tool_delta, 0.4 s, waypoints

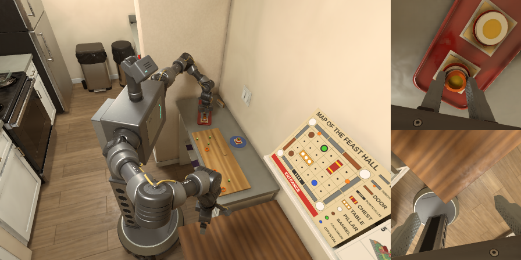R 84 956 448, 0 100 0, -19 0 -98, 110. L 127 1175 1390, 0 100 0, 96 0 28, 31. Base. Camera 1217, 3 69 72, 100 -4 0

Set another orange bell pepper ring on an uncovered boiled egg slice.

R500500500 L500500500500500500508
